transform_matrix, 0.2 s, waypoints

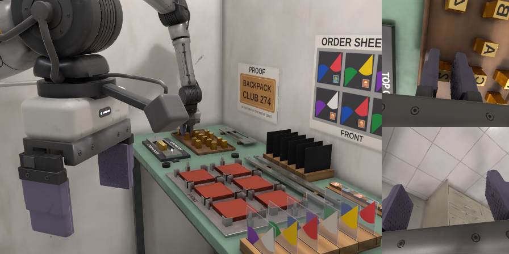R 410 -485 1169, 0 0 -100, 0 -100 0, 94. L 81 624 921, -23 25 -94, 74 67 0, 16. Base. Camera 626 -766 1326, -34 91 -25, 94 35 -2
right matrix: 1.000 0.000 0.000 0.410 0.000 -1.000 0.000 -0.485 0.000 0.000 -1.000 1.169; gripper: 0.094
left matrix: -0.632 0.741 -0.228 0.081 0.696 0.672 0.254 0.624 0.342 0.002 -0.940 0.921; gripper: 0.016
base: 0.000 0.000 0.000

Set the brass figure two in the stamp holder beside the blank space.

left matrix: -0.632 0.741 -0.227 0.081 0.696 0.672 0.255 0.624 0.342 0.003 -0.940 0.939; gripper: 0.000
